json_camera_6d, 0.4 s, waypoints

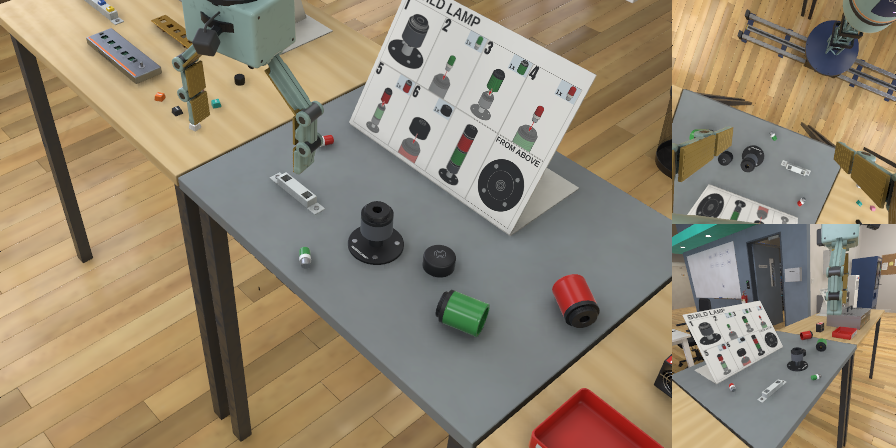R -121 -114 1173, 0 72 69, -81 -40 42, 176. Base. Camera 1009, 0 -72 -69
{"arm": {"position": [-0.121, -0.114, 1.173], "rotation": [-0.580, 0.561, -0.591, -0.815, -0.402, 0.418], "gripper": 0.176}, "base": [0.000, 0.000, 0.000]}

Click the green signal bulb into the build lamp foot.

{"arm": {"position": [-0.121, -0.041, 1.242], "rotation": [-0.580, 0.562, -0.590, -0.815, -0.402, 0.418], "gripper": 0.176}, "base": [0.000, 0.000, 0.000]}
